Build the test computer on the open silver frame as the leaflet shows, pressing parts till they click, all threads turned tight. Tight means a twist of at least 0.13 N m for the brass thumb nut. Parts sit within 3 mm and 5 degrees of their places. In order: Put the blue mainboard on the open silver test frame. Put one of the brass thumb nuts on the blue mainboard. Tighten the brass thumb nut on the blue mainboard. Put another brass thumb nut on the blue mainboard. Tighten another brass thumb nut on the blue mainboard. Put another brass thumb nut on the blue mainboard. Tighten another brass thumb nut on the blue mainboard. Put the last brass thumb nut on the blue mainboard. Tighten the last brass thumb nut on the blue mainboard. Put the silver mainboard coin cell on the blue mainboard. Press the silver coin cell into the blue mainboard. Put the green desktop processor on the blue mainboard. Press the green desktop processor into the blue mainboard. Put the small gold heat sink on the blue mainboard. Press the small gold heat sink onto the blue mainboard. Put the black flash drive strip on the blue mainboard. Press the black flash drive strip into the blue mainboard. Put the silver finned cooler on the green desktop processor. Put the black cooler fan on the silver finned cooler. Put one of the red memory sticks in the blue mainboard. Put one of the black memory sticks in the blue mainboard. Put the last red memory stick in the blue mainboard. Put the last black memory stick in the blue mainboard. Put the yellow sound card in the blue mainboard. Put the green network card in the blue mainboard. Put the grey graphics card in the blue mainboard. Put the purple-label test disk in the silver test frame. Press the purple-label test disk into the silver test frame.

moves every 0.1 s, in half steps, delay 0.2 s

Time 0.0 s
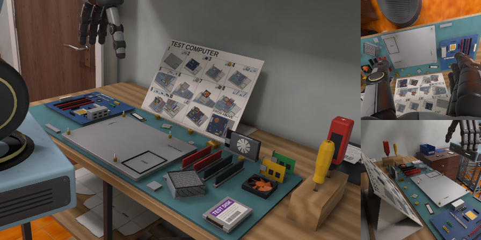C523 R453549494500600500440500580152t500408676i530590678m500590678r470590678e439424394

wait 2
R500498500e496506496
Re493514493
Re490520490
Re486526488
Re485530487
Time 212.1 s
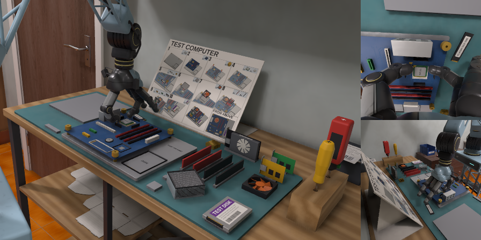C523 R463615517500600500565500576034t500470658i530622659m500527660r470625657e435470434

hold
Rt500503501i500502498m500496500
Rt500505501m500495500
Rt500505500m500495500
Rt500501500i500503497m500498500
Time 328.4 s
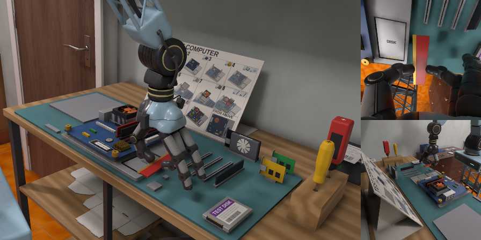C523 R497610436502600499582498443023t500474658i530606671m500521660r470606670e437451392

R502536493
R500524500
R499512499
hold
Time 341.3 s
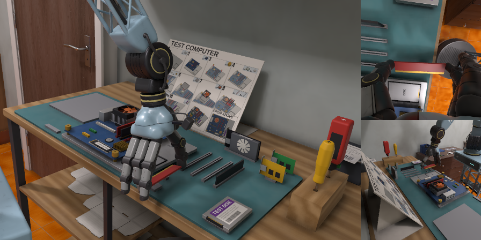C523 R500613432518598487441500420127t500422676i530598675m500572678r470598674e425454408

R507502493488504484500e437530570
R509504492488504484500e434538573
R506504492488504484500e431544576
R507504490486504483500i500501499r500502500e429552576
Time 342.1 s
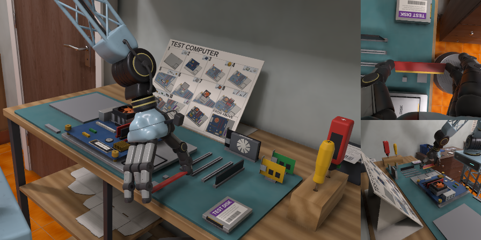C523 R503615429536589471437500422127t500422676i530599674m500572678r470601674e401469436

R500514500e479530533
R497520503499500499500e487524527
R493516504r500499500e490518518
R491508505e488510511
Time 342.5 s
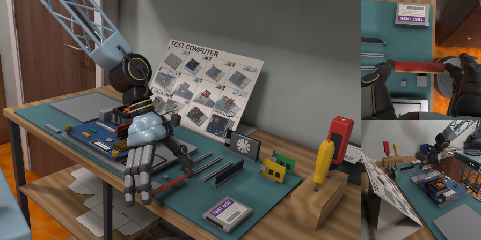C523 R504617428540585466436500423127t500422676i530599674m500572678r470601674e394477445

R493502504501500501500e493504504
R497500503503500503500e499500499
R500500500504500504500e502496496
R500498500e504496496
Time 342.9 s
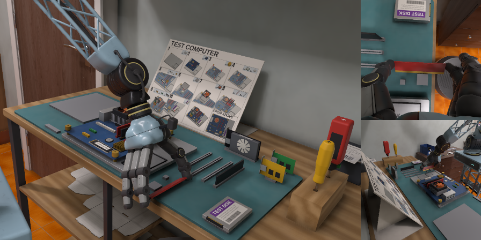C523 R503619429540585466436500423127t500422676i530599674m500572678r470600674e392480448

R500498500503500503500e504496496
R500498500504500504500e503496497
hold
R500498500501500504500
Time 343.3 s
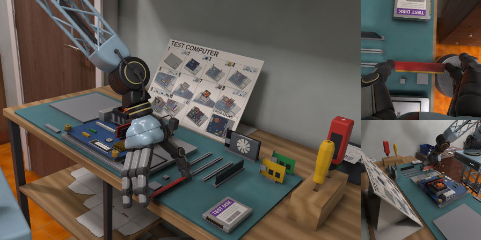C523 R502619429538587468436500423127t500422676i530599674m500572678r470600674e392479447

R500498500501500504500e506496497
R500498500503500503500e500498500
R499498501503500503500e499500499
R499498501503500503500e500498497
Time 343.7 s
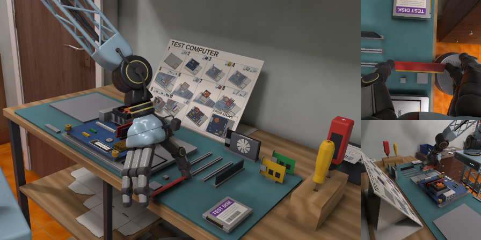C523 R502618429536588469436499423127t500422676i530599674m500572678r470600674e393478446

R500498500503500503500e501498499
R500498500504500504500e503498500
R500498500e501498499
R500498500503500503500e501498499
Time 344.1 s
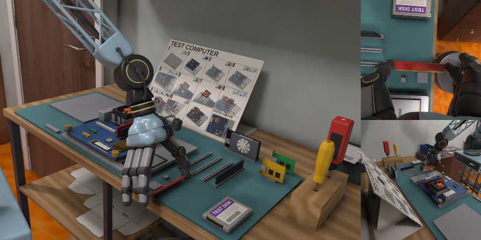C523 R502618430534590471436500423127t500422676i530599674m500572678r470600674e393478446

R499498501503500503500e504494496
R500498500503500503500e509492492
R500498500504500504500e510490490
R497498500e512488489
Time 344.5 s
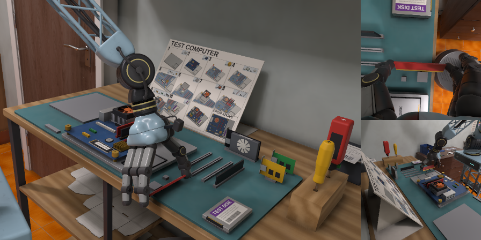C523 R502618430532591473436500423127t500422676i530599674m500572678r470600674e394478446

R499498501503500503500e512488489
R499498501503500503500
R500498500503500506500
hold
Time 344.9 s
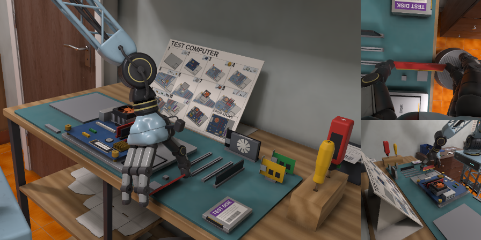C523 R502618430530592475436500423127t500422676i530599674m500572678r470600674e396475444

R500498500503500503500
R499498501503500503500
R499498499504500504500
hold
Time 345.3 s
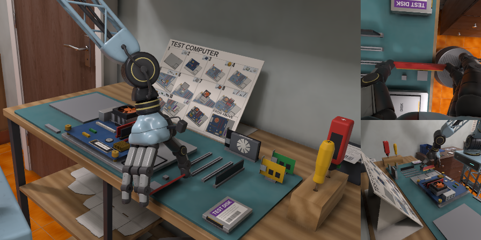C523 R502617430527593477436500423127t500422676i530599674m500572678r470600674e399474442

R500498500503500503500
R499498501503500503500
R499498501504500504500
hold
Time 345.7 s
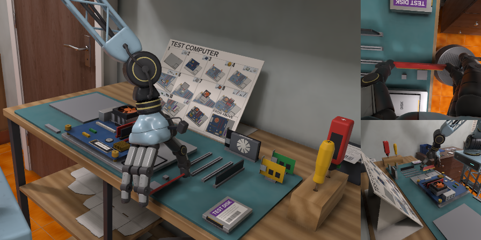C523 R502617430525594479436500423127t500422676i530599674m500572678r470600674e401472440

R500498500503500503500
R500498500503500503500
R500498500504502504500
hold
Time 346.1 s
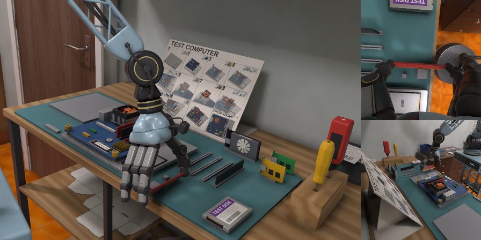C523 R501617430523595481436500423127t500422676i530599674m500572678r470600674e403470437

R500498500503500503500
R499498501501500504500
R500498500503500506500
hold
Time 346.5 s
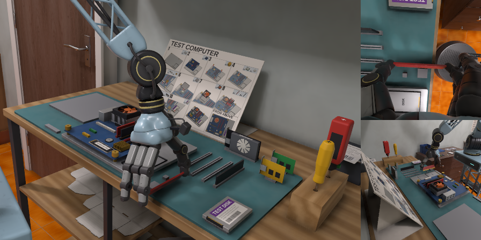C523 R501617430521596483436500423127t500422676i530599674m500572678r470600674e405468435

R500498500503500503500
R499498501503500503500
R499498501503500503500
R499500499504500504500
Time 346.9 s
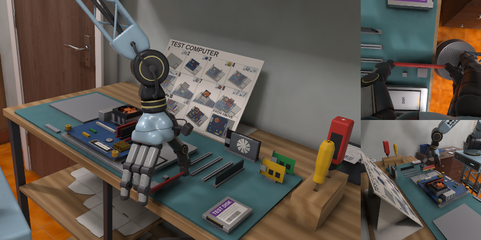C523 R501616430518597484436499423127t500422676i530599674m500572678r470600674e408467434

hold
R500498500503500503500
R497498503503500503500
R499498501504500504500
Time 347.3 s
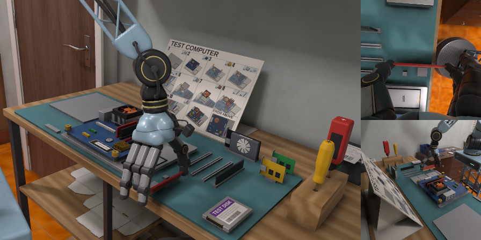C523 R501616430516598486436500423127t500422676i530599674m500572678r470600674e410466432

hold
R500500500503500503500
R499500501503500503500
R500498500504500504500
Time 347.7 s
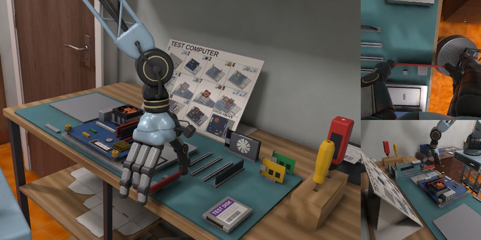C523 R501616431514598489436500423127t500422676i530599674m500572678r470600674e412464430

hold
R500498500503500503500
R499498501503500503500
R499500501503500503500
